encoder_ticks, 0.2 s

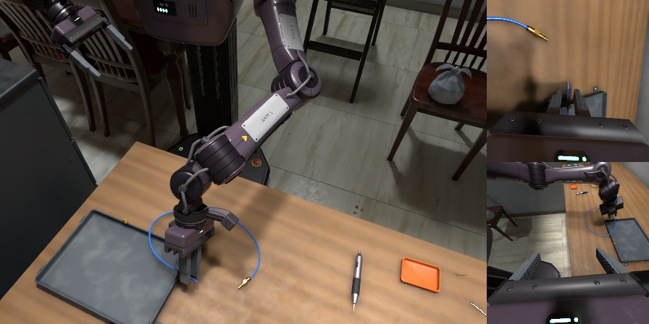R joints 53 75 -27 141 -62 24 -94, 358 -87 269, 16 75 -64, 98 -19 3, 110. L joints 60 27 -53 63 -56 -47 -13, 722 205 32, 54 7 -84, 82 -27 50, 22. Torso joints 670. Camera 1001 392 776, -62 -16 -77, -24 97 0
2647,2897,1739,3655,1339,2319,983,110,2726,2357,1447,2762,1412,1514,1898,22,670

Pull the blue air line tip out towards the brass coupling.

2647,2898,1740,3656,1340,2319,983,110,2726,2353,1441,2752,1426,1519,1889,22,670
